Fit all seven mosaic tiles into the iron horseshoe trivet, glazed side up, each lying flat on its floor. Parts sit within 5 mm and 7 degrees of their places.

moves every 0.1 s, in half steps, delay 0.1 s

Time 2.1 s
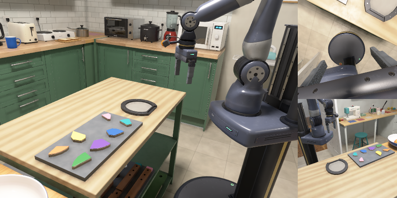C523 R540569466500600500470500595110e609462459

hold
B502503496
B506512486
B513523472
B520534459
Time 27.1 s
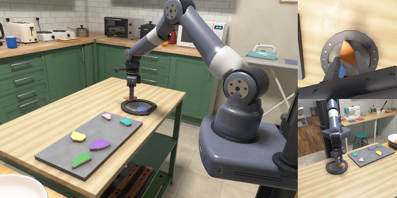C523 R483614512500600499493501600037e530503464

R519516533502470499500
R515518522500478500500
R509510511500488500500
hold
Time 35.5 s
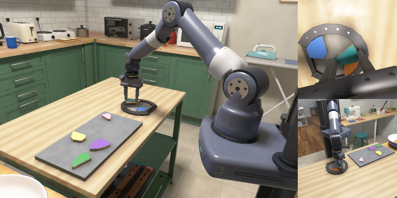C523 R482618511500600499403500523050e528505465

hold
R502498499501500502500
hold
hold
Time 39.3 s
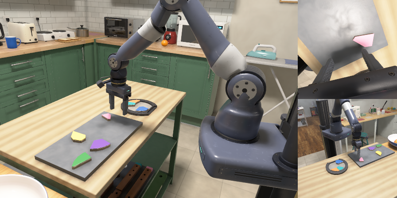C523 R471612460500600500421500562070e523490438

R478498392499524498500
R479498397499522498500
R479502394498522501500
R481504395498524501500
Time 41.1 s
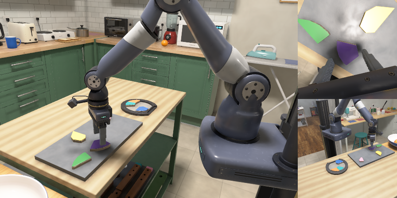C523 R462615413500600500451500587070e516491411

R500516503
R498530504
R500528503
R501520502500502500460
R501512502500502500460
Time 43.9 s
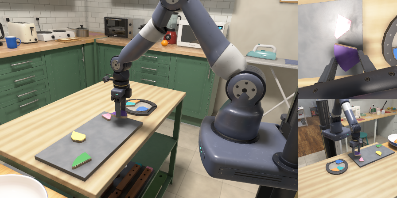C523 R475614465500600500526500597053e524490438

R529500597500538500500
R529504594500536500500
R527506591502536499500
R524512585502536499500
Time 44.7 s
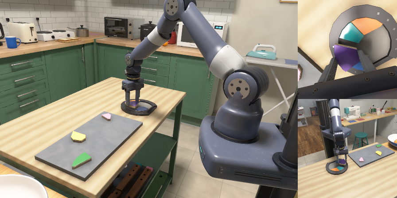C523 R485618501500600500571500570053e529499459

hold
R502498499
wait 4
R500498497
hold
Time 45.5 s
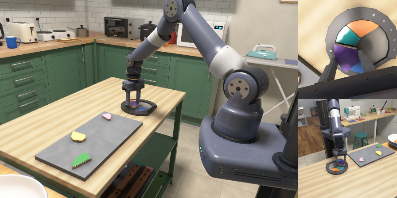C523 R486619502500600500573500568053e529500461

hold
hold
R502502499
R502508499
R502514499
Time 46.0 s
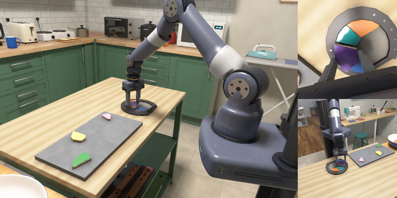C523 R485619502500600500573500568053e529500461

R502518499
R502516499
R502512499
hold
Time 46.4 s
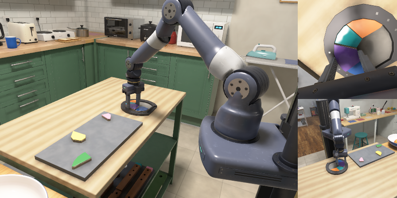C523 R486623502500600500573500568053e527503462

R500502500500500500510
R500500500500500500506
hold
hold
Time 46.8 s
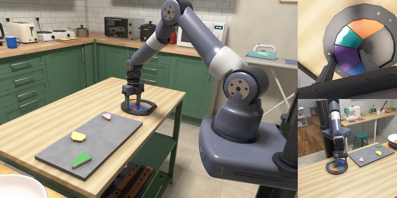C523 R485624502500600500573500568062e527503462

hold
hold
R502486499
R499472496501500502491
R490458485
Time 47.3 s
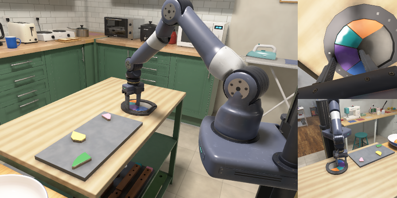C523 R485622502500600500573500568059e527503462

R480452472498498501500
R466460458
R458476444500498500500
R451488435500496500500
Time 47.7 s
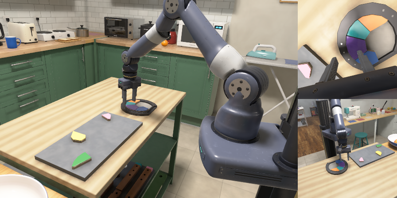C523 R480614495499600500572501569050e528497456

R448492431500496500500
R445496431
R446500433500498500500
R451504439500496500500
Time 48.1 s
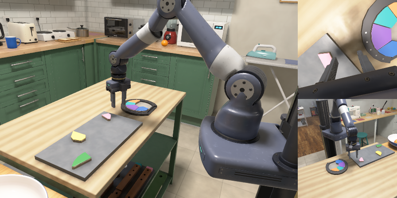C523 R468613480500600500571500570050e522497448

R458506444
R469508458498498501500
R479506473
R490502487
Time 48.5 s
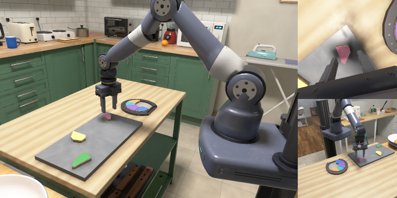C523 R459614469500600500569500572050e517499442

R499500496
hold
hold
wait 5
R501514502
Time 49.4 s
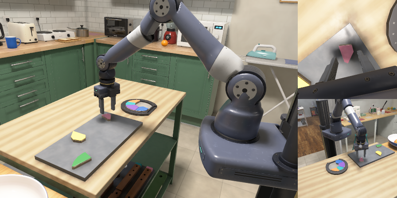C523 R458615468500600500569500572050e516500441

R502530503
R503530500
R502520499500500500460
R502512499500500500460
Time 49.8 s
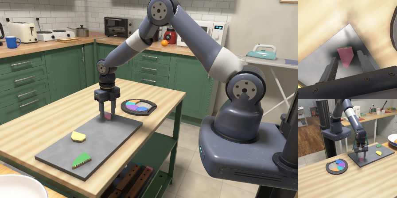C523 R459620468500600500569500572050e514502442

R501504502500500500460
R501498502500500500460
R503498500
hold
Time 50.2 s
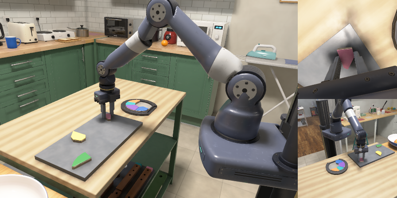C523 R459621468500600500569500572033e513504442

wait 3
R502484499
R503472500500498500500
R508468504500486500500
R516472510500474500500
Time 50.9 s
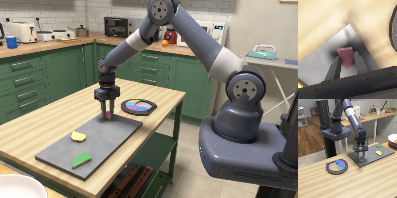C523 R459618469500600500568500573033e515502442

R523478520500468500500
R530486525500464500500
R532492528500462500500
R535494528500462500500
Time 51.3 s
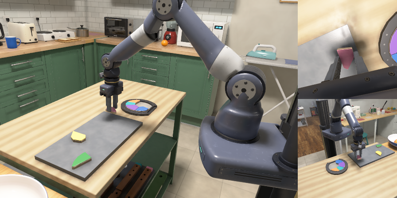C523 R464614473500600499547500588033e518498443

R536498530500462500500
R536498530501464502500
R535498528503464500500
R535498528502462499500
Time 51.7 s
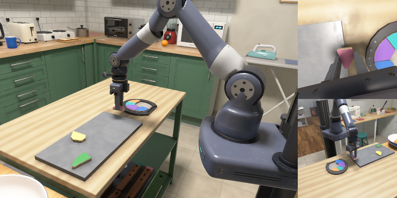C523 R471613480500600500521500598033e522496447

R535500528499462498500
R536498530500462500500
R535498528500462500500
R535498528500462500500
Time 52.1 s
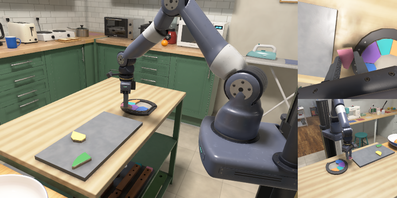C523 R479613486500600500491500600033e526495450

R534498529500464500500
R534498529501462502500
R535498528501462502500
R535498528502464499500
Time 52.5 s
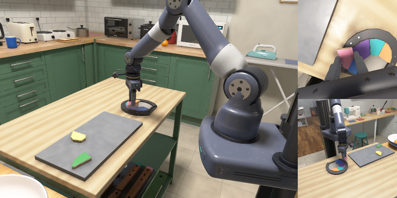C523 R486613493499600500463500593033e530494454

R535500528502464499500
R535500528500462500500
R535498528500462500500
R535498528500462500500
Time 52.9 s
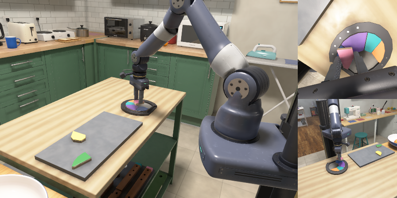C523 R493614499500600500439500579033e534493457

R535502528500462500500
R534508527500462500500
R531512526502464499500
R529516523502464499500
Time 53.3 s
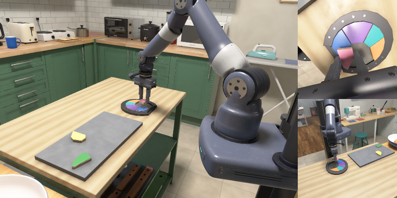C523 R501615505500600500419500558033e537493461

R521518517500470500500
R513516510500478500500
R507508505500488500500
R504502502
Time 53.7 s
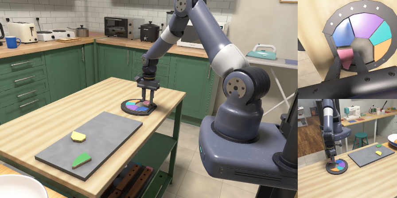C523 R505619509500600500409501540033e539496465

hold
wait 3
R500498497
hold
R499498498
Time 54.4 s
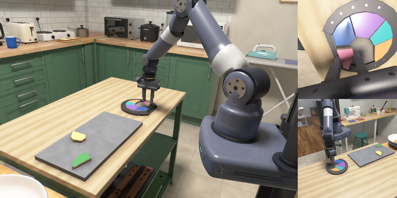C523 R505619509500600500408500540033e539496465

hold
hold
hold
R502504499
R502510499
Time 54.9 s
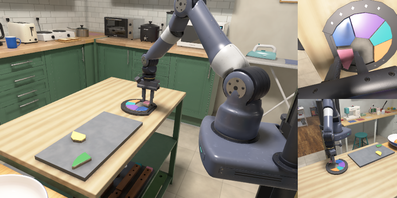C523 R505619509500600500408500540033e539496465

R502516499
R502518499
R502516496
R505512493501502502500
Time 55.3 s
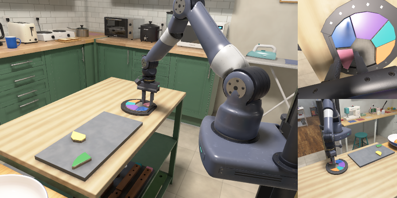C523 R505622509500600500408500540033e538498466

R505506493
R503502495500502500510
R500500497500502500506
R502500499500500500500
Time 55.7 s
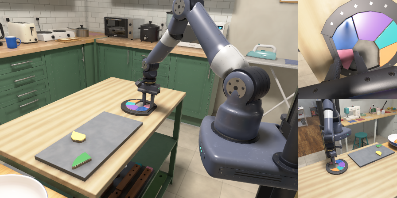C523 R505624508500600500409500541034e537498467

hold
hold
hold
R500486500
R499470496500500500517
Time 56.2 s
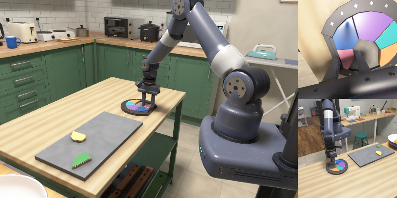C523 R505624508500600500409500541039e537498467

R491456479500502500500
R483450460500506500500
R472458436500506500500
R464474416500506500500
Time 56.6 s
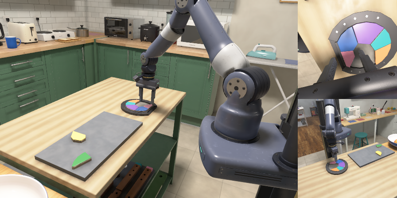C523 R503615502500600500410500544056e539492461

R458484403500506500500
R457490401498508501500
R456496400498508501500
R455500398499506498500
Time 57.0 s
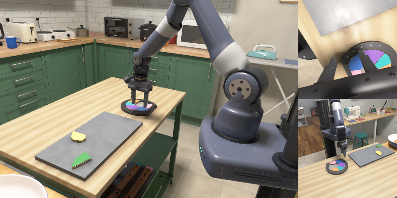C523 R493612481500600500412499548056e535487449

R455498398499506498500
R456498400498506501500
R457500401498506501500
R456500400498508501500
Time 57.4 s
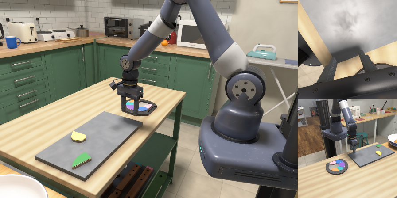C523 R483612459500600500415500552056e529485438

R454498401498508501500
R456498402500506500500
R456500400500506500500
R456500400498506501500
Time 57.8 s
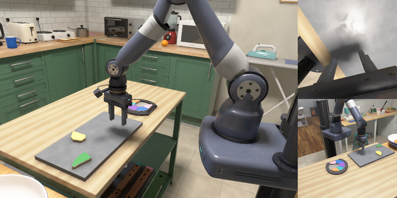C523 R473612437500600501418500557056e524486426

R457498401498508501500
R454498401498508501500
R456502400498506501500
R457504401498506501500
